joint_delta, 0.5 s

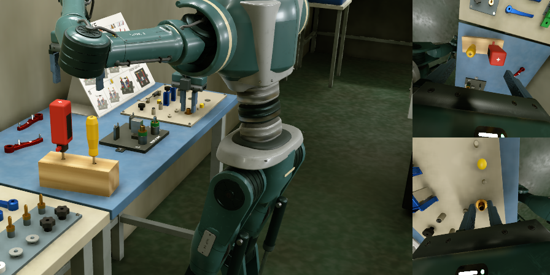R joints 89 57 -124 114 -106 59 -38, 371 -262 19, 0 1 -100, -98 -18 0, 27. L joints 122 84 -106 130 -77 100 -32, 311 330 274, 0 0 -100, 98 18 0, 110. Torso joints 485. Base. Camera -678 1374 734, 47 -79 -39, -85 -53 4

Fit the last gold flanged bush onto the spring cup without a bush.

R500501500501499500501473 B500500500
